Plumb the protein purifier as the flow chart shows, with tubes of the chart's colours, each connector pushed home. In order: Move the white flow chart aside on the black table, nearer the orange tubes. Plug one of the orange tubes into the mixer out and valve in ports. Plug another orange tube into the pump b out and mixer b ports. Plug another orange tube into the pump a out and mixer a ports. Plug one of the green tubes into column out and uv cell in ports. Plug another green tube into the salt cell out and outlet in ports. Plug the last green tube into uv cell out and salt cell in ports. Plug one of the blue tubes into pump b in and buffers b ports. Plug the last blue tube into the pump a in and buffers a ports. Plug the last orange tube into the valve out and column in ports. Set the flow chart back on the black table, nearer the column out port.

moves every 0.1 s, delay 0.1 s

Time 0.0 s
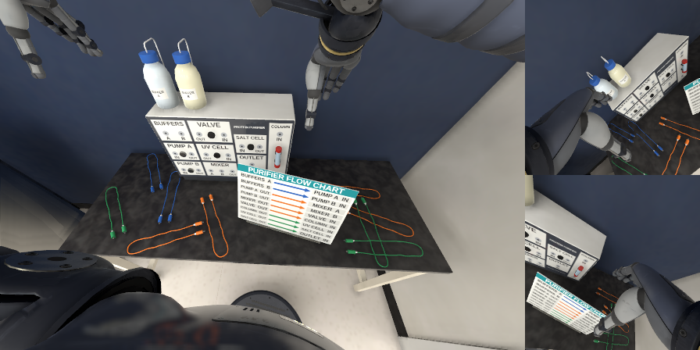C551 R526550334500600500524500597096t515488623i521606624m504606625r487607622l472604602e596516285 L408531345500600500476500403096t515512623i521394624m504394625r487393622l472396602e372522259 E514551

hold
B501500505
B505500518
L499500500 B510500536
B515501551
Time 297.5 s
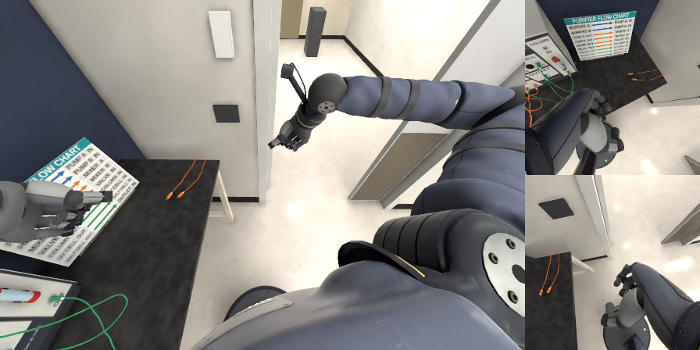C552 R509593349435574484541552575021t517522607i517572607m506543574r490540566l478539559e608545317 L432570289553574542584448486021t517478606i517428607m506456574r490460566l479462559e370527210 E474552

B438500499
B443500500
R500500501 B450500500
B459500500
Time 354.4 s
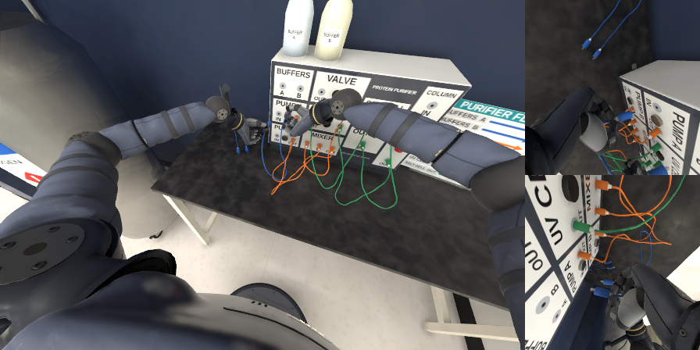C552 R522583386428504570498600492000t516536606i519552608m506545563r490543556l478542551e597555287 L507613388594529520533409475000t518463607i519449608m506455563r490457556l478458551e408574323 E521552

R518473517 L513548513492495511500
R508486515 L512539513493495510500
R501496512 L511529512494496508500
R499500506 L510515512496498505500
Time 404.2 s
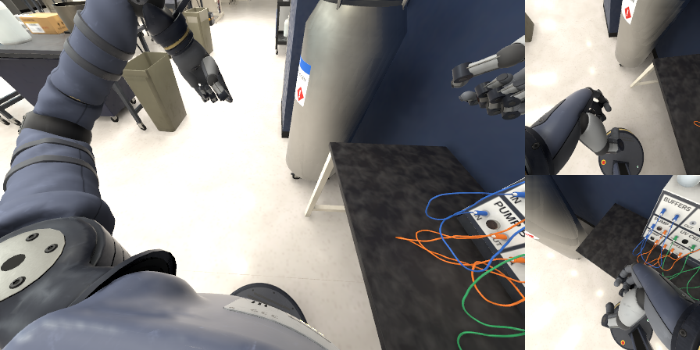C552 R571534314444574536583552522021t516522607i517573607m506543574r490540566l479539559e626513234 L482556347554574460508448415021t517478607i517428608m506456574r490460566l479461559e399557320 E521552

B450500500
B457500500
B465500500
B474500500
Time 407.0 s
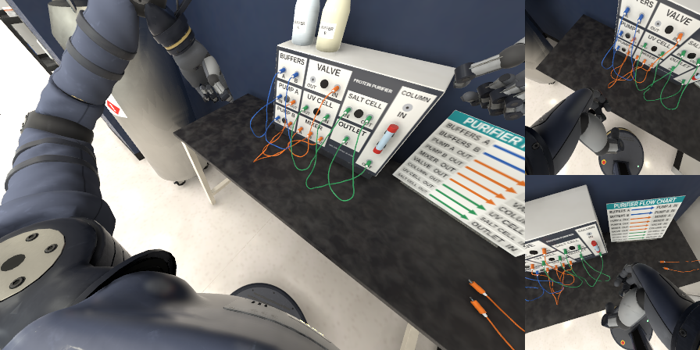C552 R572534314444574536582552522021t516522607i517573607m506543574r490540566l479539559e626514233 L483556347553574459507448415021t517478607i517428608m506456574r490460566l479461559e399557320 E521552

B500500458
L498500500 B500500466
R498500501 B500500475
B500500485
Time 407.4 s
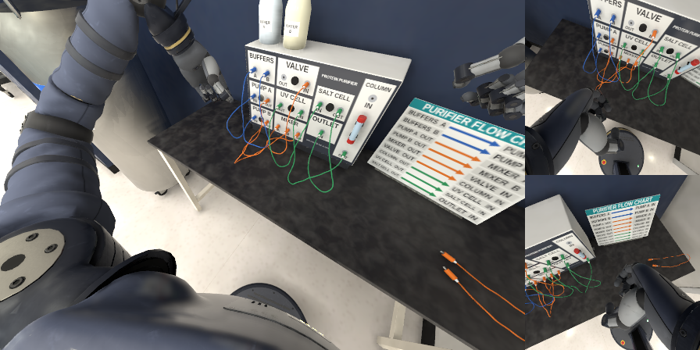C552 R571534314444574536582552522021t516522607i517573607m506543574r490540566l479539559e626514234 L482556347553574459507448415021t517478607i517428608m506456574r490460566l479461559e399557320 E521552

L498500500500499500500 B500500494
hold
hold
hold
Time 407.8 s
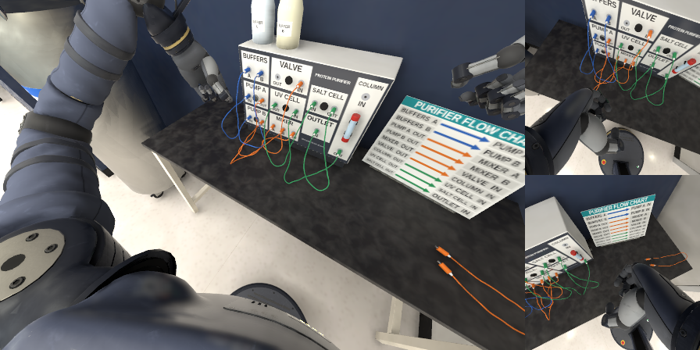C552 R571534314444574536583552522021t516522607i517573607m506543574r490540566l479539559e626514234 L482557347554574460508448415021t517478607i517428608m506456574r490460566l479461559e399557319 E521552

hold
E498500
E482500
E453500
E419500
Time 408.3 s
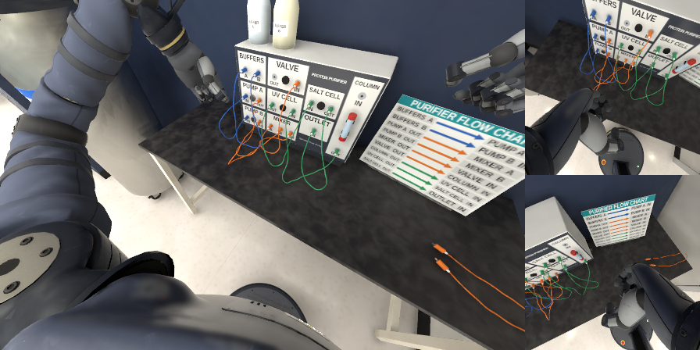C552 R566534318441574532581552527021t516522607i517573607m506543574r490540566l479539559e626514242 L474556345556574463514448416021t517478607i517428608m506456574r490460566l479461559e393557312 E517552

E391500
E379500
E384500
E407500
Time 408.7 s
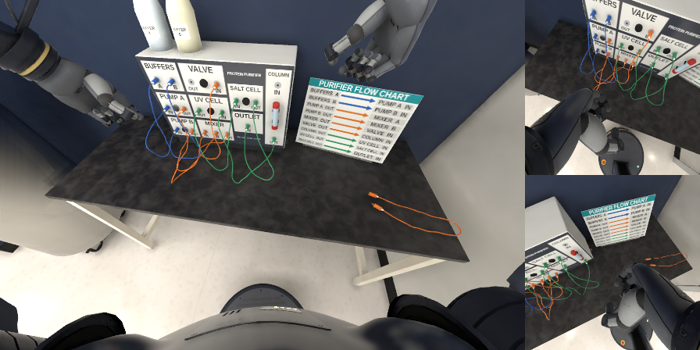C552 R518534338433574502560552561021t516522607i517573607m506543574r490540566l479539559e607514298 L425556320567574493551448432021t517478607i517428608m506456574r490460566l479461559e368557254 E490552

E441500
hold
hold
hold
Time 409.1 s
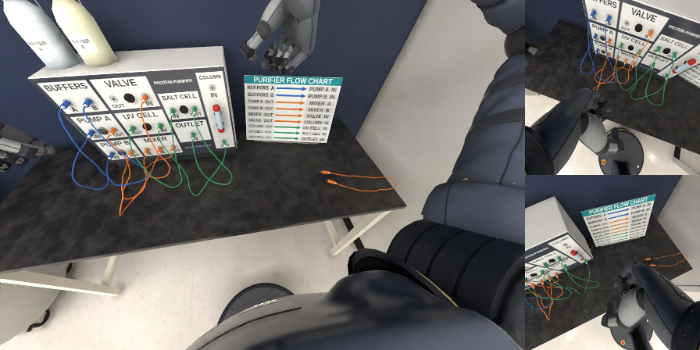C552 R496534339434574488546552572021t516522607i517573607m506543574r490540566l479539559e591514317 L408556303567574507563448443021t517478607i517428608m506456574r490460566l479461559e366557226 E478552

hold
hold
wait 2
Re498507506
Re495514512
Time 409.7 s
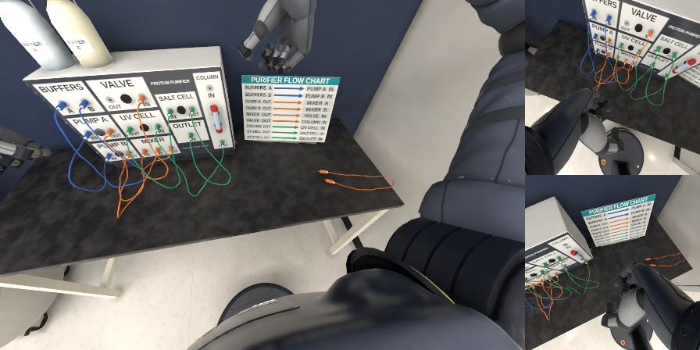C552 R496534339434574488546552572021t516522607i517573607m506543574r490540566l479539559e590515319 L408557303567574507564448443021t517478607i517428608m506456574r490460566l479461559e366557226 E478552

Re493517514
Re492517513
Re491517513
Re492517512
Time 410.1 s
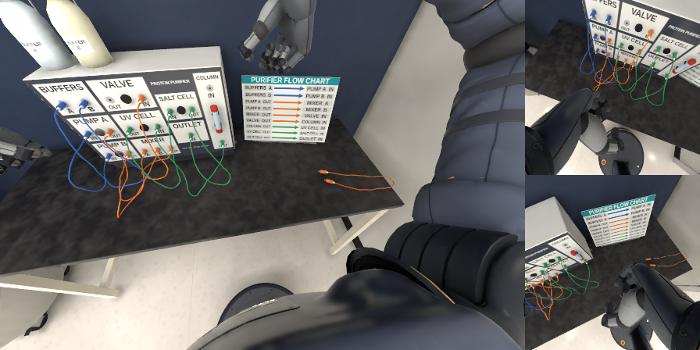C552 R496534339434574488546552572021t516522607i517573607m506543574r490540566l479539559e587522324 L408557303567574507564448443021t517478607i517428608m506456574r490460566l479461559e366557226 E478552

R503506502500498501500e499518508
R508514506499496502500
R511527512498491506500
R512540517497486510500
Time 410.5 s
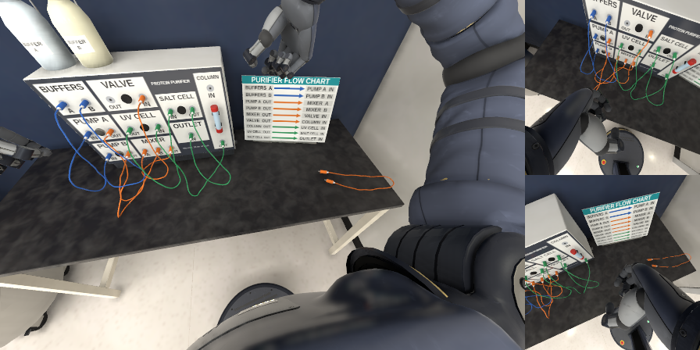C552 R498540342432571482539555574021t516522607i517572607m506543574r490540566l479539559e591531326 L408557303567574507564448443021t517478607i517428608m506456574r490460566l479461559e366557226 E478552

R511552520498484514500
R510559522500486516500
R509562522501489515500
R508562521502492514500
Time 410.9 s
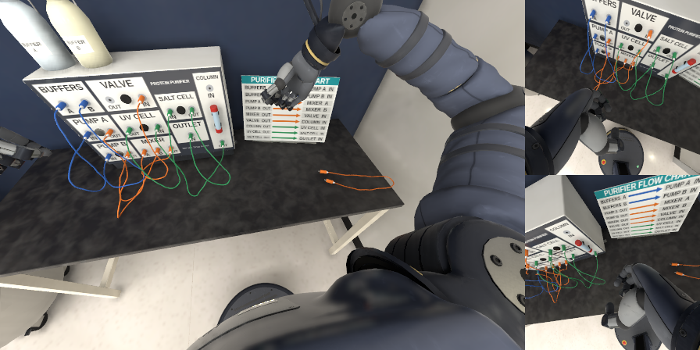C552 R502564350424555466510561578021t516522607i517572607m506543574r490540566l479539559e606550318 L408557303567574507564448443021t517478607i517428608m506456574r490460566l479461559e366557226 E478552

R508562520503495514500
R509563520505498513500
R512562520506501511500
R515562519506502510500
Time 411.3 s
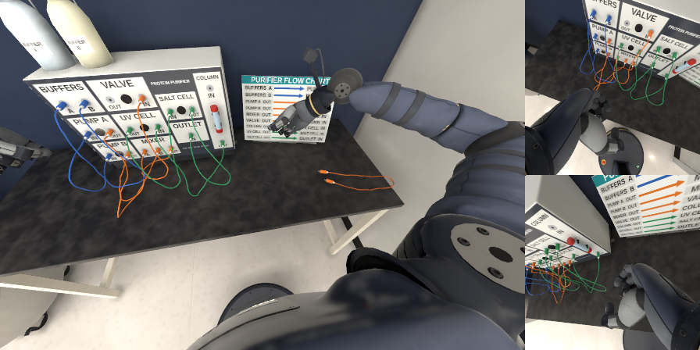C552 R506590359416543466495557582021t516522607i517572607m506543574r490540566l479539559e615559309 L408557303567574507564448443021t517478607i517428608m506456574r490460566l479461559e366557226 E478552

R519560518507504508500
R523559517508506505500
R529556516510507502500
R534553514510507499500
